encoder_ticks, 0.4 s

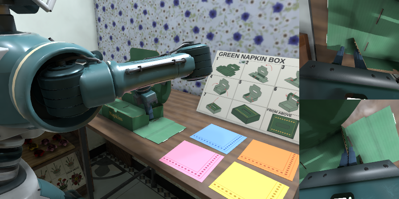R joints 95 23 -106 103 78 -76 100, 459 -62 27, 22 -6 -97, -28 -96 0, 2. L joints 82 54 -88 120 85 -86 65, 385 192 40, 0 -6 -100, -3 -100 6, 30. Torso joints 331. Base. Camera -129 -625 421, 67 64 -37, 69 -73 -1
3133,2306,836,3225,2935,1178,3183,2,2978,2666,1048,3418,3013,1075,2782,30,331,0,0,2048

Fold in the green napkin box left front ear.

3128,2305,836,3214,2947,1179,3170,0,2966,2565,1044,3367,3017,1146,2829,30,328,0,0,2048
